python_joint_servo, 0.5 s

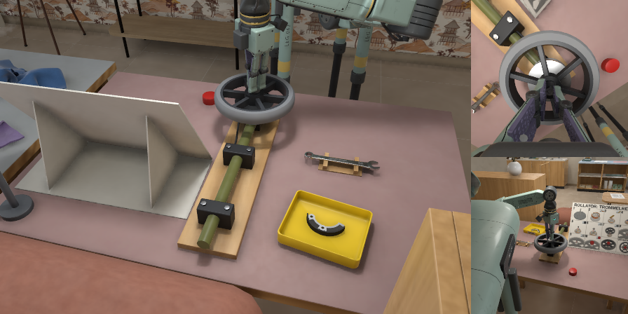R joints -14 106 70 105 68 104 144, 557 -298 949, 0 0 -100, -88 -48 0, 12. Torso joints 564. Base. Camera 1403 -389 1459, -75 4 -66, 7 100 -3
arm.servo_j([-0.246, 1.858, 1.223, 1.840, 1.194, 1.810, 2.521])
arm.gripper.move(0.012)
torso.move(0.564)
base.move(0.000, 0.000, 0.000)

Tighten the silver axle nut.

arm.servo_j([-0.250, 1.871, 1.235, 1.841, 1.180, 1.798, 2.409])
arm.gripper.move(0.022)
